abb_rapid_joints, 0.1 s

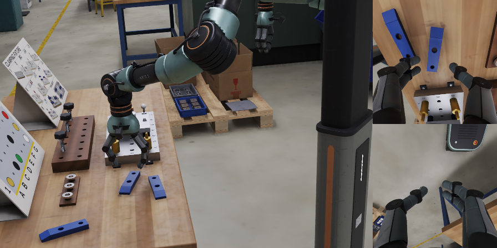R joints -8 40 116 40 -102 -78, 370 -369 163, 0 0 -100, -8 100 0, 28, tips 0 -23 145, 12 22 146, -12 22 146. L joints -18 48 90 48 -72 -148, 323 499 37, -1 0 -100, 85 53 -1, 57, tips 0 38 145, 12 -37 147, -12 -37 146. Torso joints 944. Base. Camera -685 1469 692, 58 -72 -37, -79 -61 -6
T_ROB_R: MoveAbsJ [-8.2,39.5,116.0,40.4,-102.1,-77.8], vmax, fine, tool0;
T_ROB_R: g_MoveTo 28.4;
T_ROB_R: Set_thumb [0.0,-23.1,145.1];
T_ROB_R: Set_index [11.5,22.3,146.5];
T_ROB_R: Set_middle [-11.5,22.5,146.4];
T_ROB_L: MoveAbsJ [-18.2,48.0,89.8,48.1,-72.0,-148.4], vmax, fine, tool0;
T_ROB_L: g_MoveTo 57.3;
T_ROB_L: Set_thumb [0.0,37.8,145.4];
T_ROB_L: Set_index [11.5,-36.5,146.7];
T_ROB_L: Set_middle [-11.5,-36.6,146.4];
Set_torso [943.5];
Set_base [0.0,0.0,0.0];

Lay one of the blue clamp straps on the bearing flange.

T_ROB_R: Set_thumb [0.0,-23.2,145.1];
T_ROB_R: Set_index [11.5,22.4,146.4];
T_ROB_R: Set_middle [-11.5,22.6,146.3];
T_ROB_L: MoveAbsJ [-19.3,48.6,88.3,49.0,-70.0,-153.4], vmax, fine, tool0;
T_ROB_L: g_MoveTo 57.8;
T_ROB_L: Set_thumb [0.0,38.7,145.4];
T_ROB_L: Set_index [11.5,-37.4,146.7];
T_ROB_L: Set_middle [-11.5,-37.0,146.4];
Set_base [-0.1,0.0,0.0];
